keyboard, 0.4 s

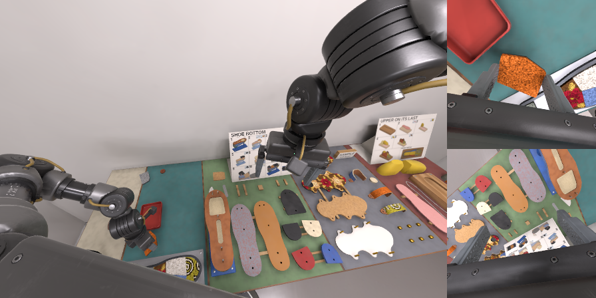R 150 317 222, 0 100 0, -98 0 22, 110. L -318 724 174, 0 100 0, 78 0 -62, 71. Base. Camera 1578, 0 71 71, 100 0 0

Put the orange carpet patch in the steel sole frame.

L> d11 f5 s87 e28 x10
